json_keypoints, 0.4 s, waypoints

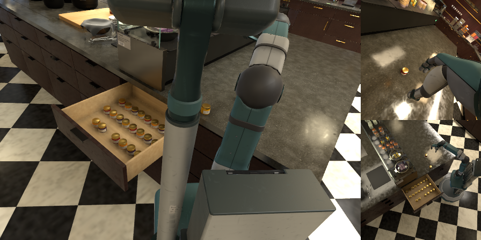R 504 -204 438, 3 11 -99, 81 -59 -4, 69, tips 15 6 125, 21 89 126, 4 92 125. Camera -324 219 830, 77 -13 -63, -8 -99 10
{"arm": {"points": [499.7, -217.8, 557.2, 467.6, -178.3, 439.7, 539.8, -230.7, 436.4], "thumb": [15.1, 5.9, 125.0], "index": [21.1, 88.6, 125.7], "middle": [4.1, 91.7, 125.4]}}

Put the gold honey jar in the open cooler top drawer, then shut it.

{"arm": {"points": [483.4, -124.5, 444.7, 461.5, -62.5, 334.2, 533.3, -120.3, 326.2], "thumb": [15.2, 3.1, 124.0], "index": [21.1, 90.6, 125.7], "middle": [4.1, 90.0, 125.4]}}
